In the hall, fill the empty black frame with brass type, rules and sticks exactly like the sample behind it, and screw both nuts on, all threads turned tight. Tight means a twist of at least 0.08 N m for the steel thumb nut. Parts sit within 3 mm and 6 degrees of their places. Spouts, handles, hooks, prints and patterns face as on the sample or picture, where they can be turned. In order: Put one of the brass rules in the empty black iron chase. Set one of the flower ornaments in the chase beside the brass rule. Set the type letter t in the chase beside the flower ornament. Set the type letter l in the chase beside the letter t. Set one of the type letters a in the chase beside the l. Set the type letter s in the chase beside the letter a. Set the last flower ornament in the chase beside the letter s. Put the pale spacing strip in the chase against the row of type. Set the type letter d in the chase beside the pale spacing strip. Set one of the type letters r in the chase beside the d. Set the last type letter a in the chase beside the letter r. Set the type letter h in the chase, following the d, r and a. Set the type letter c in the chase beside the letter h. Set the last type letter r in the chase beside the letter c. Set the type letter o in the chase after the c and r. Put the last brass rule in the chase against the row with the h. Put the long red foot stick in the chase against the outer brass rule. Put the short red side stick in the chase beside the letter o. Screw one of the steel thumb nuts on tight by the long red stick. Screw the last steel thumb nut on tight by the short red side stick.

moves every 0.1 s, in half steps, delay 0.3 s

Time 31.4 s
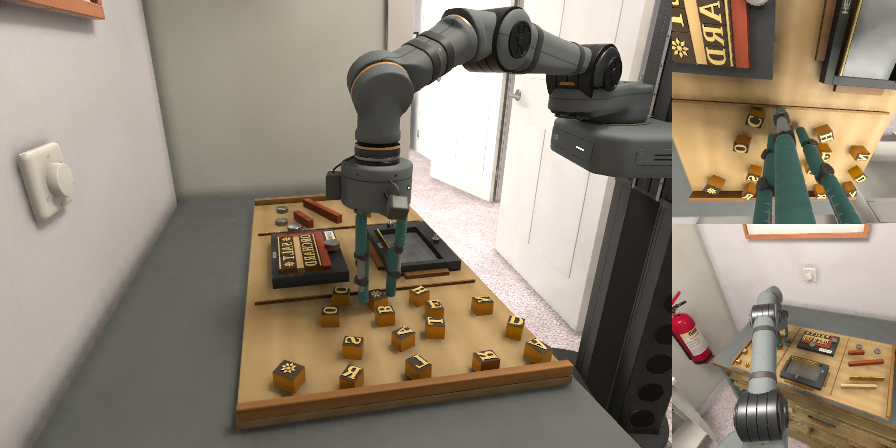C522 R511583398497600498557503582039e560496433

hold
hold
hold
R505488507500502500500
R512472516500504500500
R529454538500510500500e530414513
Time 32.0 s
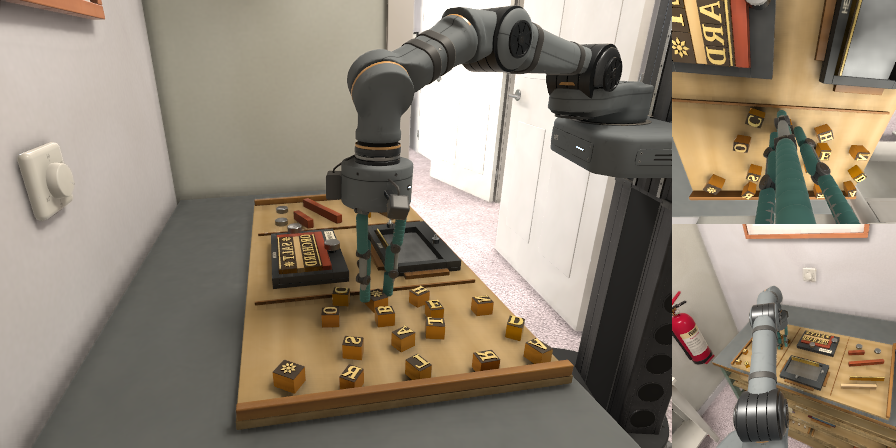C522 R511583398497600498557503582031e560496433

R546446559500516500500e541394521
R564458581500520500500e551396532
R574482599501524498500
R575500602502524497500
R568506590502522497500
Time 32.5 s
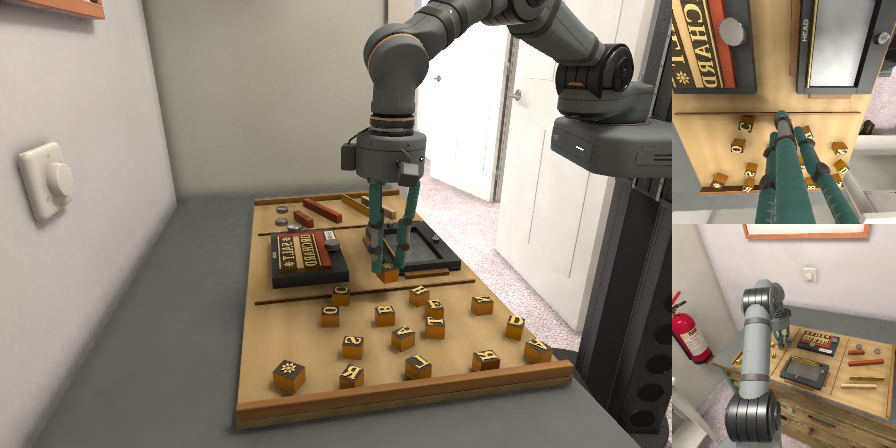C522 R520573410496600497565505575031e569473438

R549506563502516497500
R527506534502508497500
R511504513502504497500
hold
hold
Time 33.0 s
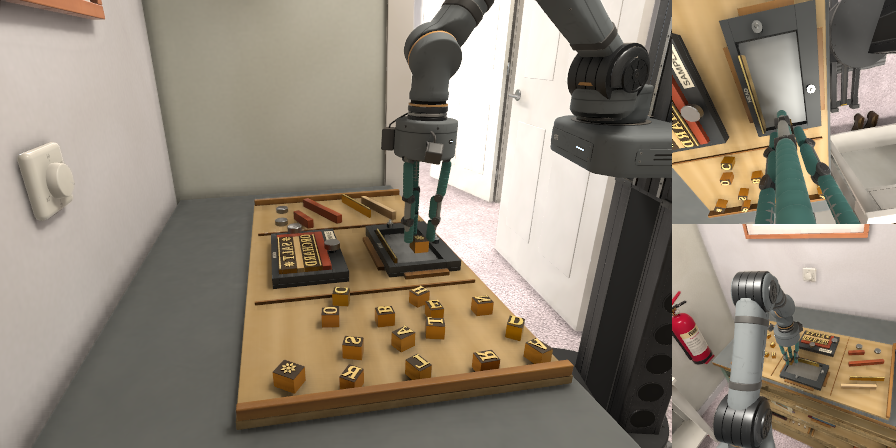C522 R534574430497600498577504564031e577461447

hold
R500508500
R497516501
R500522500
R500522500
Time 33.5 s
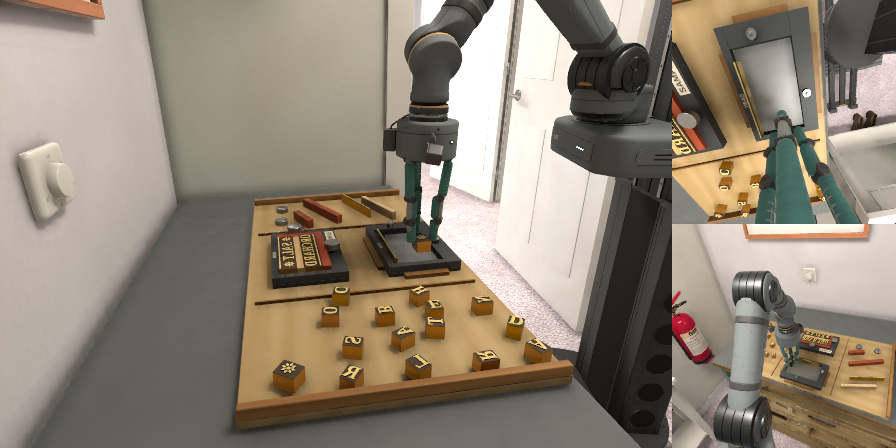C522 R535575431497600499578503563031e577461447

R501520498
R499514497
R499508497
R500504496
hold
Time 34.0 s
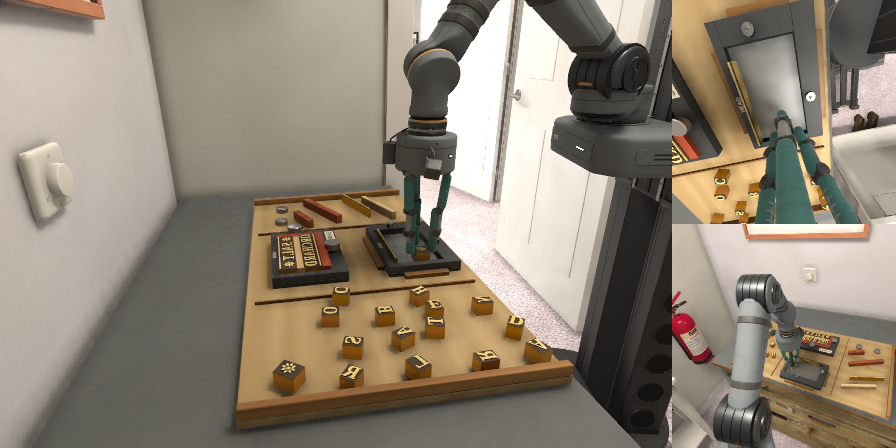C522 R535581431498600499578503563031e574464446

hold
hold
R500500500500500500510
R500500500500500500506
hold
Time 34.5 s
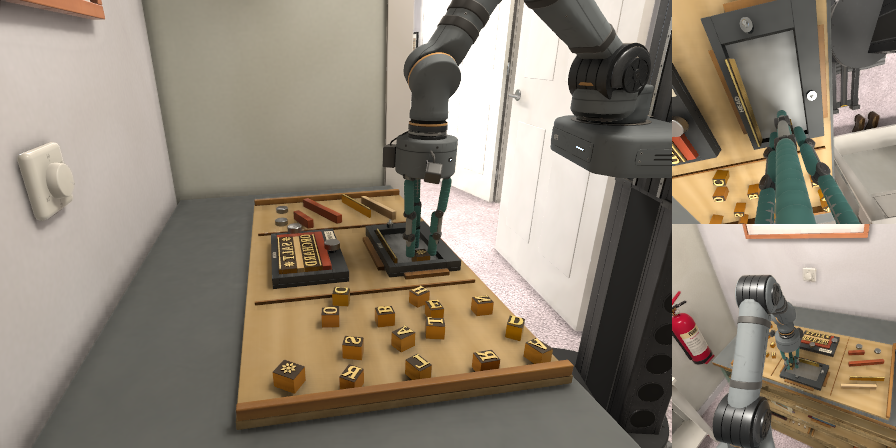C522 R535581430497600499578503563031e574465446

hold
R500494500
R501482498500498500500
R500478484497494501500
R499482462495486501500
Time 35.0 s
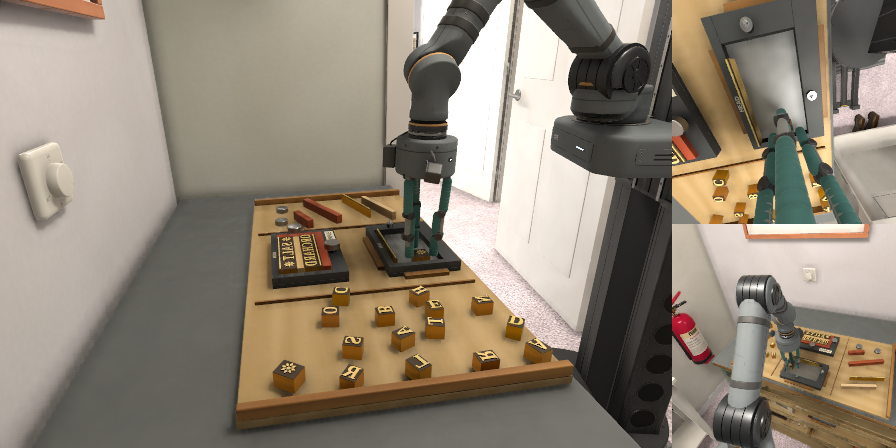C522 R535581430497600499578503563037e574465446

R493488433492474502503
R490496406489462503500
R490500390486456504500
R490502383485454505500
R489502380484454507500
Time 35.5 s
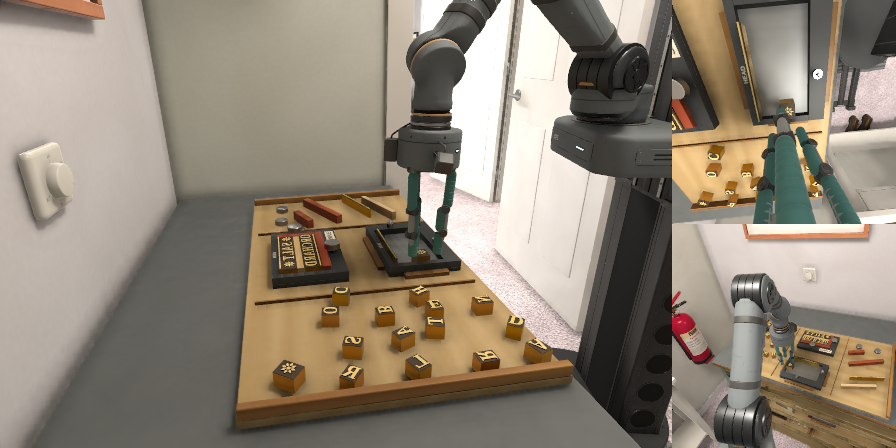C522 R534577417497600492564508576040e576465442

R490504378483452509500
R489506387482456511500
R491506404485464510500
R492504430489474507500
R495504460493484505500
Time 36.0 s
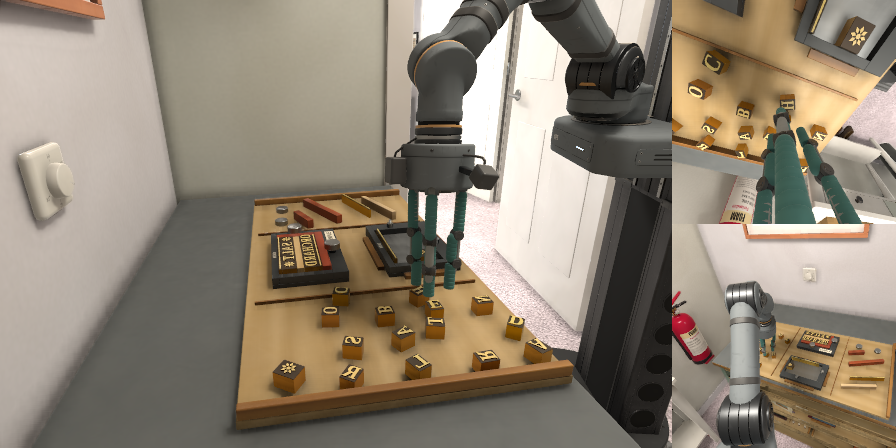C522 R531578385497597478526522594040e574474430

R496502484
R496500495497498501500
hold
hold
R500506500499502502500
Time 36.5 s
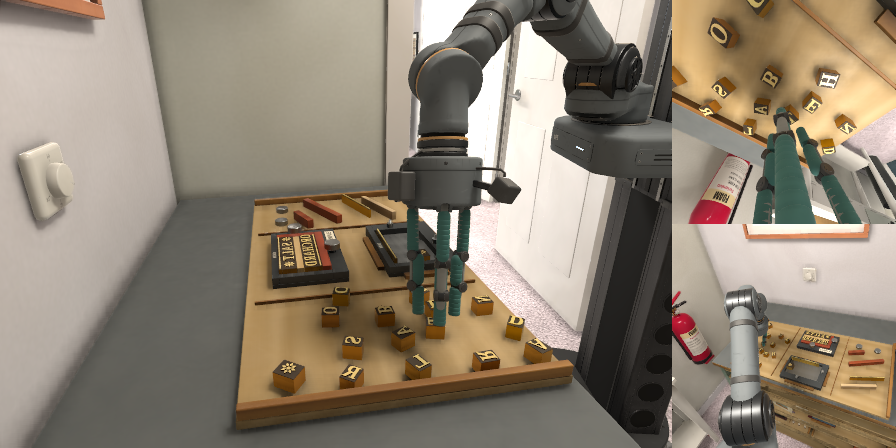C522 R530578375497596472512528595040e573479427

R500512500
R498516499
R497516501
R499512502
R500506500
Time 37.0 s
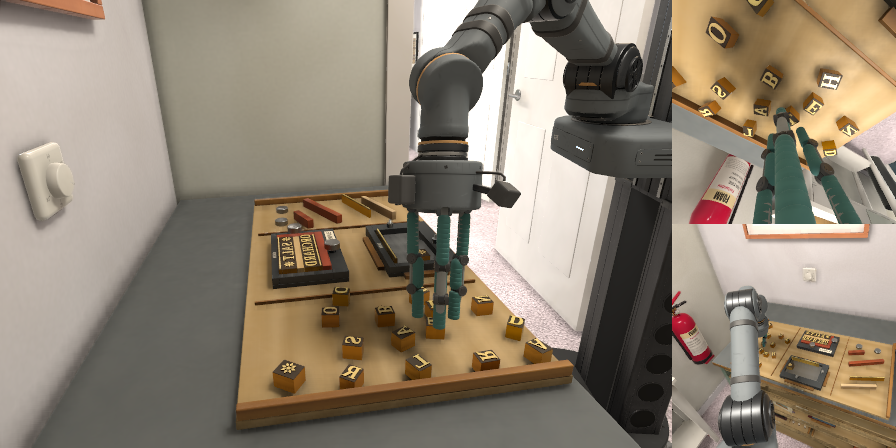C522 R530581375496596472512528595040e572479427

hold
hold
R500500500500500500487
hold
hold
hold
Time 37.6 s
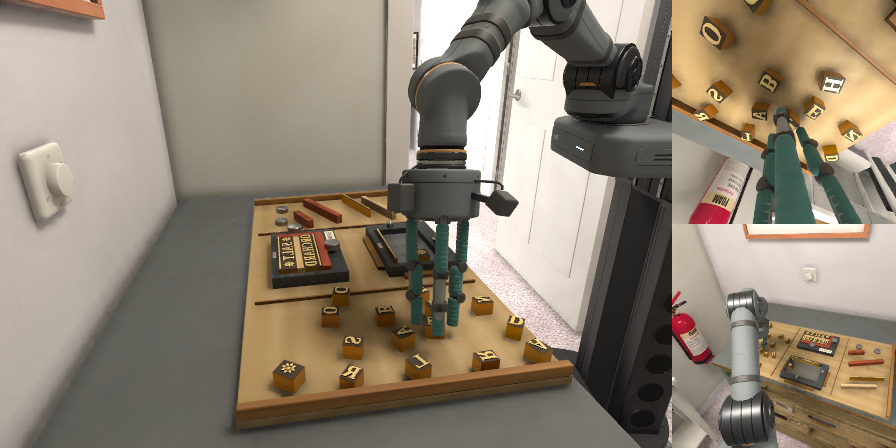C522 R530582375496596472512528595040e572480426

hold
hold
hold
R500500500500500500506
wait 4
R500488500
R500472504
R502454524500498500500
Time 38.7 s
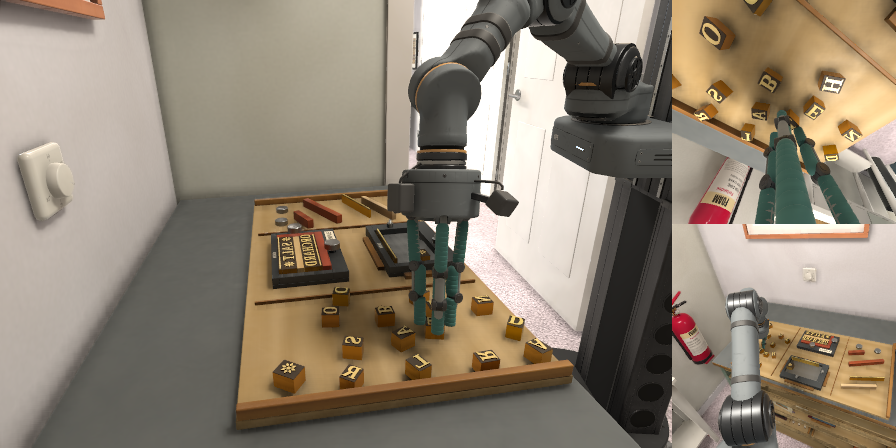C522 R530582375496596472512528595031e572480426

R504448549500494500500
R507462580501488498500
R509484607501484498500
R510498622501482498500
R512502627501482498500e492466569
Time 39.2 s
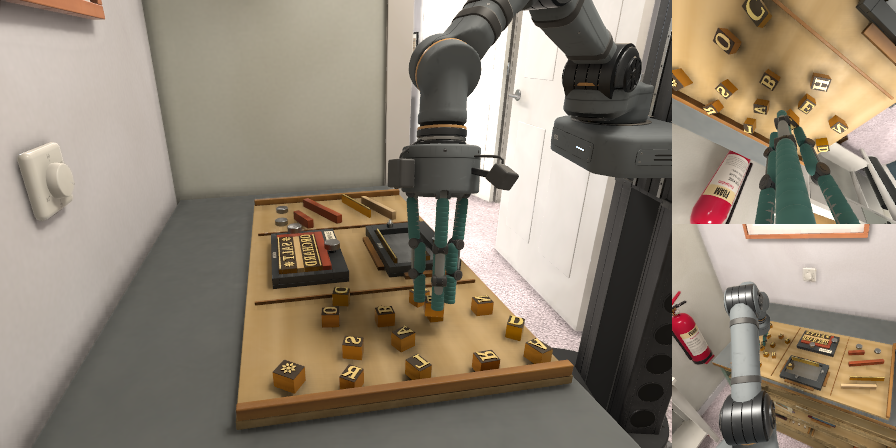C522 R531573382496596471509529595031e574470434

R512502627501482498500
R514504624501482498500
R511508613501484498500
R507508595501486498500
R504506560501490498500
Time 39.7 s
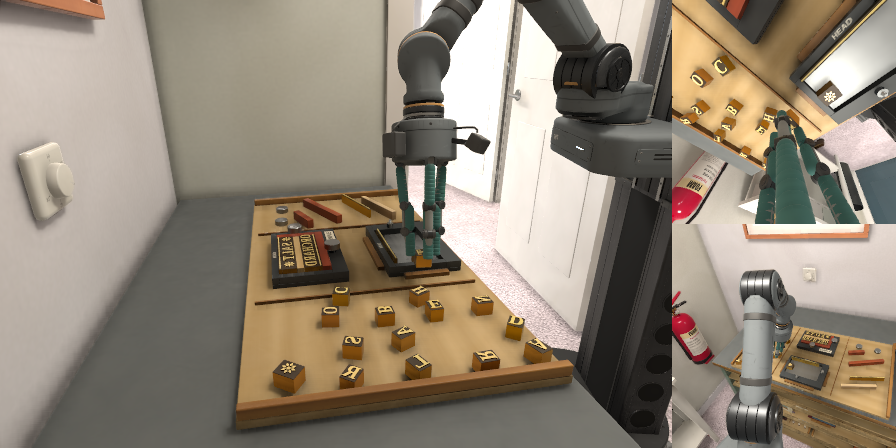C522 R533572415500596471493529596031e571460454

R503502530
R501502510
R501500503
hold
hold
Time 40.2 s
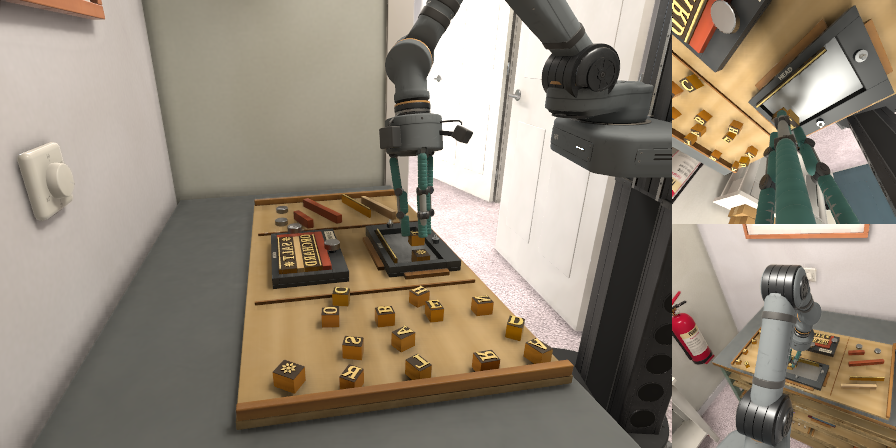C522 R534574433504596471485529595031e569459463

R501508498
R499516497
R499522497
R500524500502500501500
R500520500
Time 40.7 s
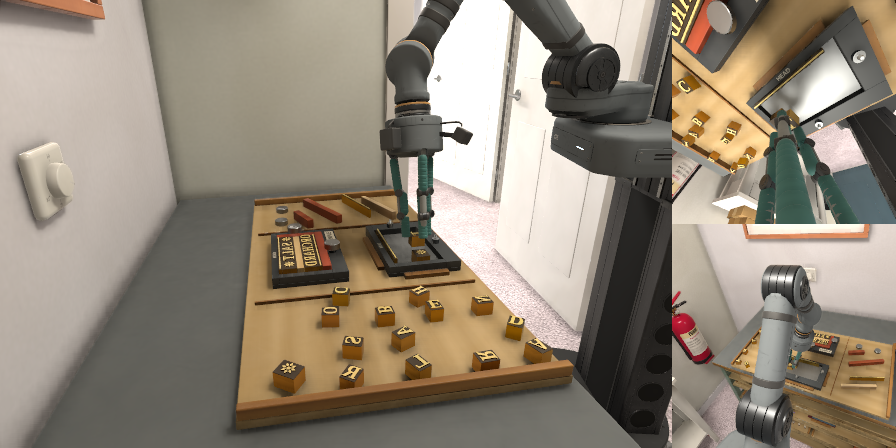C522 R534576433504596472485529595031e568460463

R501514498500500500500
R499508497
R500504496
hold
R501500498
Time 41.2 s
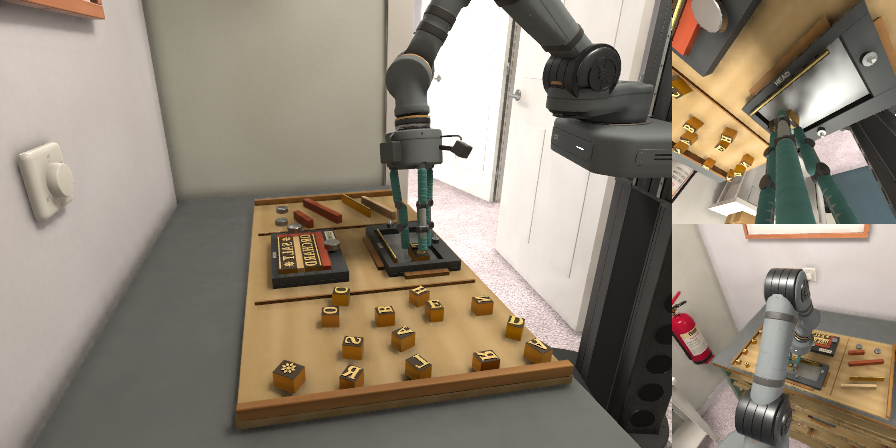C522 R534580432504596472485528595031e566463461

hold
hold
R500500500500500500510
R500500500500500500505
hold
hold
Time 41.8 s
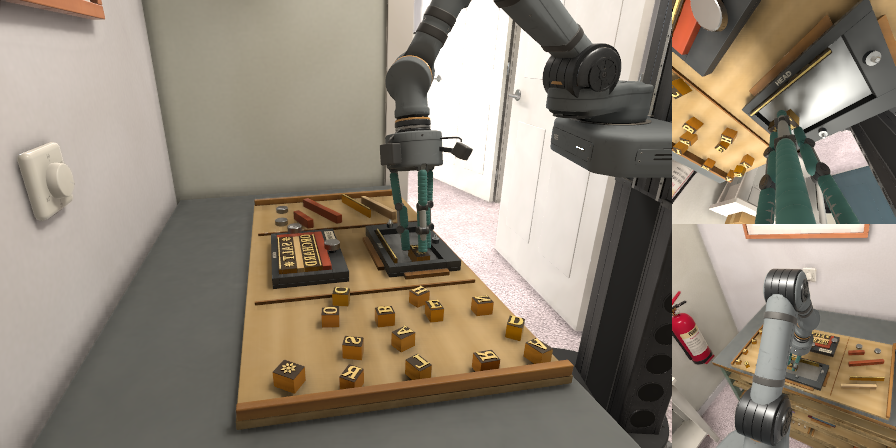C522 R534581432504596472485528595031e566463461

R500492500
R499478502
R489468507504502500500
R469464517512504500500
R449474528519506499504
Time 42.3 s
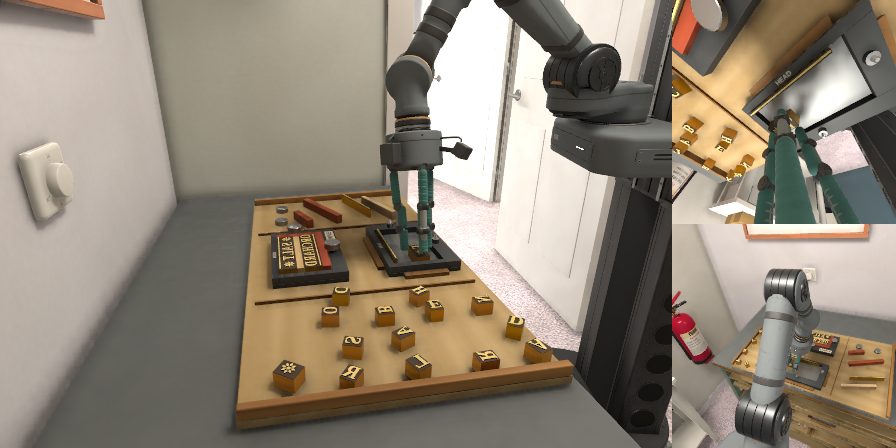C522 R534579432504596472485528595036e567461462

R428488539525510501500
R421500544527512502500
R426506543526512503500
R444508532520508505500
R467506518511504504500
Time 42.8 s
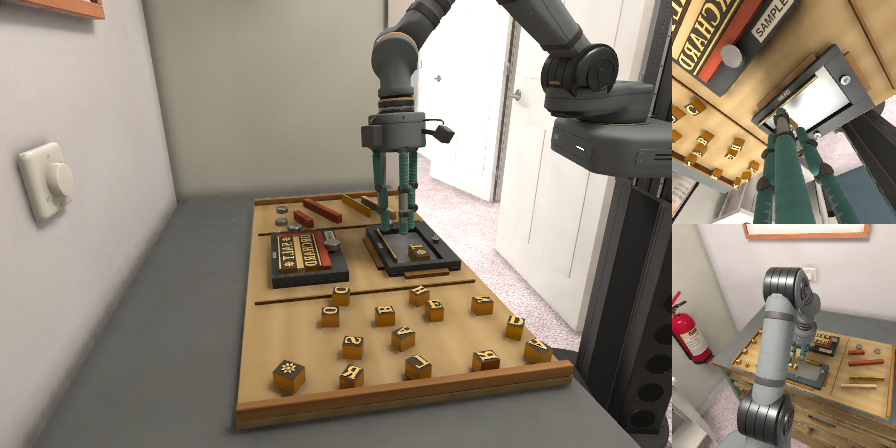C522 R522573439502599487491513599040e564465461

R486504508505502503500
hold
hold
hold
B500502500
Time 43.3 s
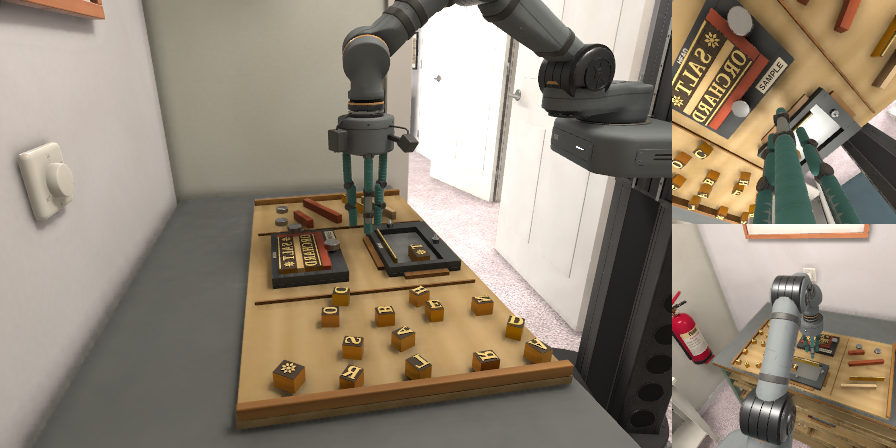C522 R511574445500600499497501600040e560470459

B498509500
B495520500
B492531500
B489541500
B488549500
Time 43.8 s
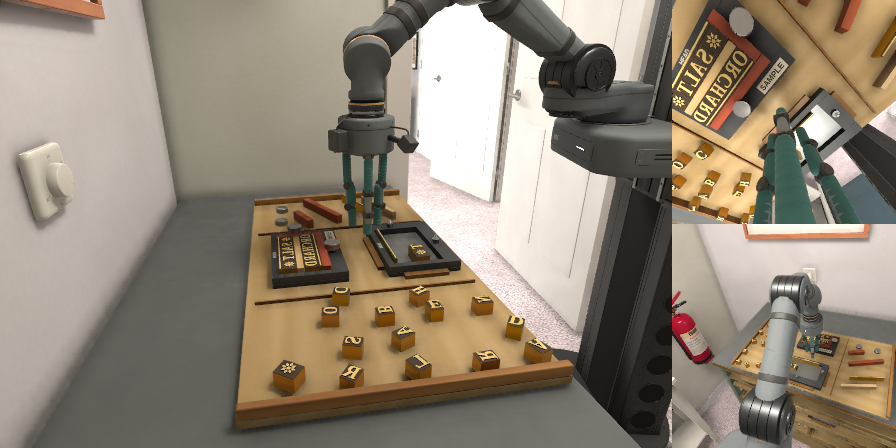C522 R511574443499600499497501600040e560470455

B487555500
R498502499501500498500 B485560500
B484563500
B483565500
B484564500
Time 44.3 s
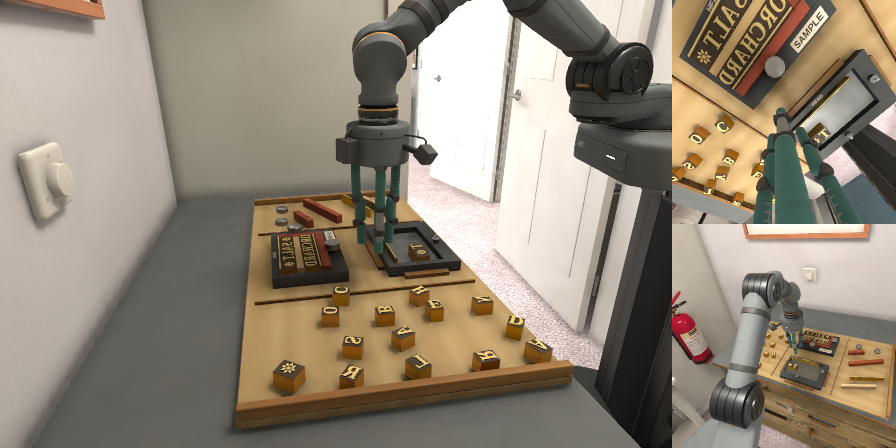C522 R515574417500600499496501600040e564470428

B485562500
B485558501
B487553501
B489545500
B490536500
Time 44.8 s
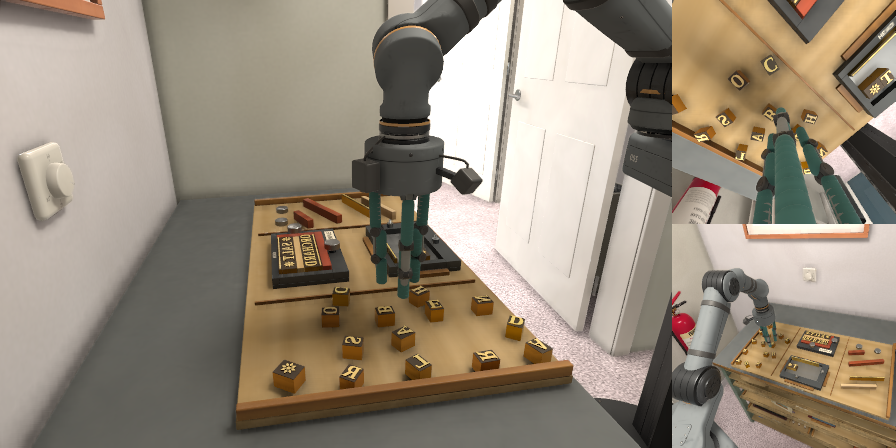C522 R520574381500600500496500600040e569470393

B493527500
B496517500
B499507500
hold
hold
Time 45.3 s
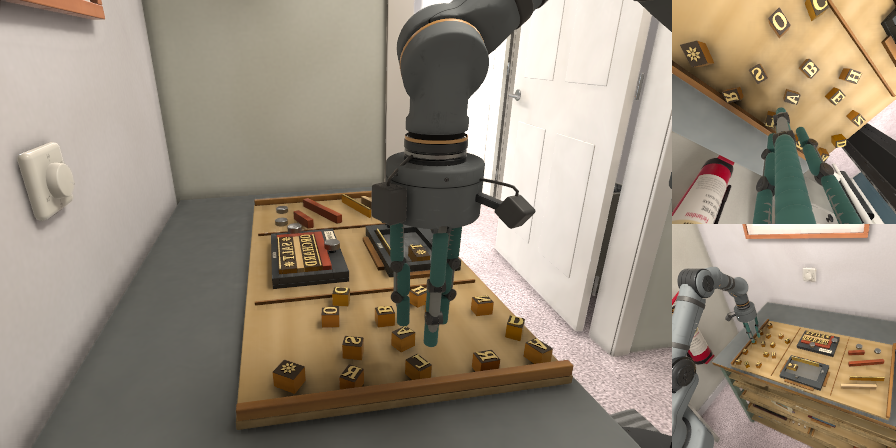C522 R523574360500600500496500600040e572470374

hold
hold
hold
hold
hold
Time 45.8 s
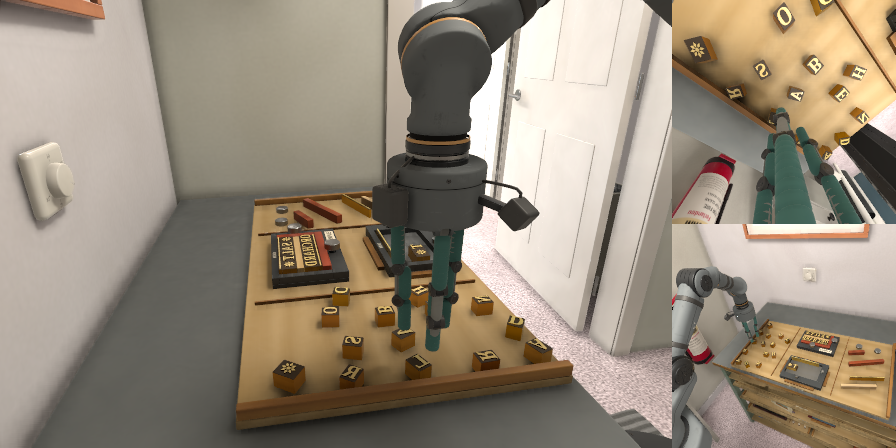C522 R523574359500600499496501600040e571470374

R500508496500498500500
R499518490
R499528490500498500500
R500532496
R500530500
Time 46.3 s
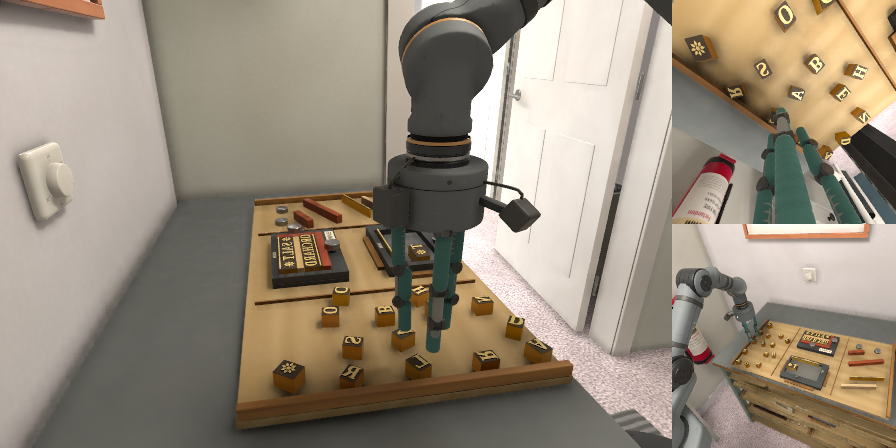C522 R523576358500600499495501600040e571471373

R500524500
R500516500499500502500
R500508500
hold
hold
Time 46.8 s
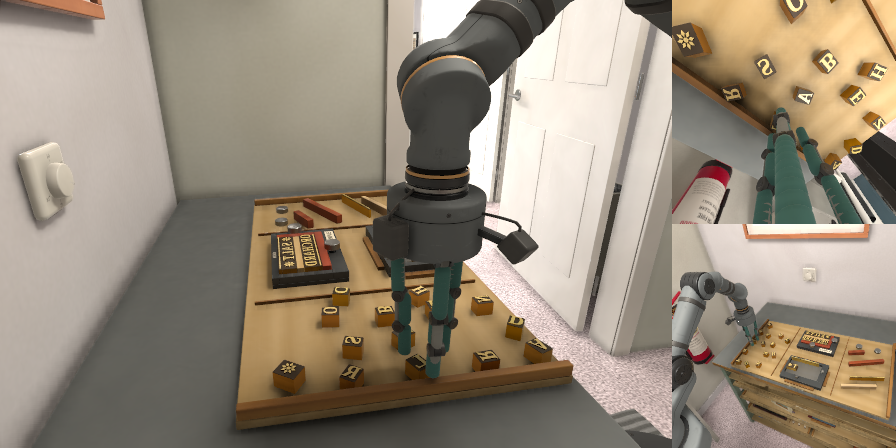C522 R523583357500600500495500600040e569475372

R500500500500500500487
hold
hold
hold
hold
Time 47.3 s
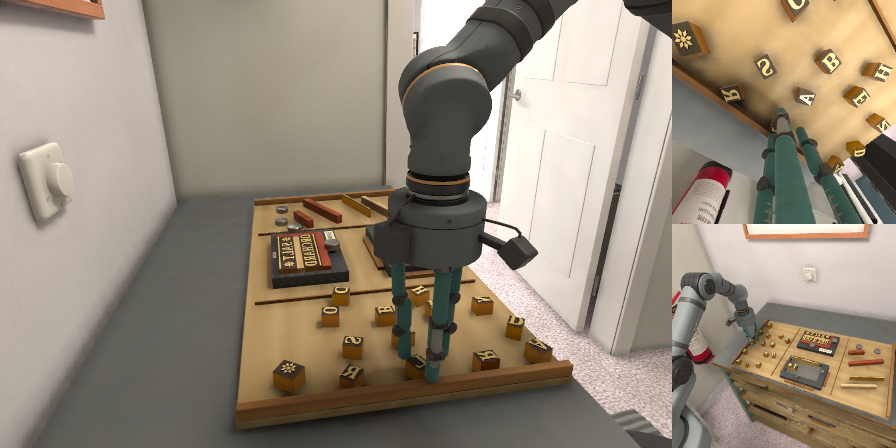C522 R523583357500600499495501600032e569475372

hold
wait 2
R501492510500496500500
R503480523500490500500
R507456555500480500500
R510438589500468500500
